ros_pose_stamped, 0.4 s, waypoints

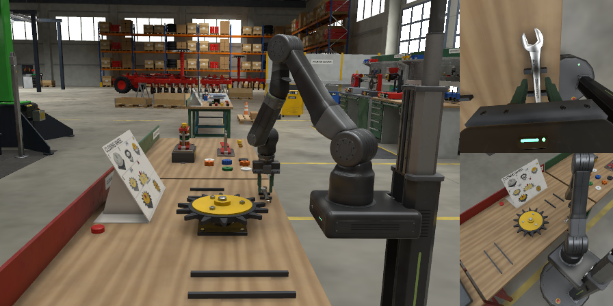R 311 -337 32, 0 0 -100, -100 -3 0, 36. Base. Camera 491 1293 510, -2 -98 -19, -100 2 1
pose: {position: {x: 0.3109, y: -0.3373, z: 0.0317}, orientation: {x: -0.716, y: 0.698, z: -0.003, w: 0.000}}
gripper: {position: 0.0359}
base: {forward: 0.0000, left: 0.0000, turn_left: 0.000}

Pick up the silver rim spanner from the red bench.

pose: {position: {x: 0.3105, y: -0.3370, z: 0.0241}, orientation: {x: -0.716, y: 0.698, z: -0.004, w: 0.000}}
gripper: {position: 0.0000}
base: {forward: -0.0001, left: 0.0001, turn_left: 0.001}
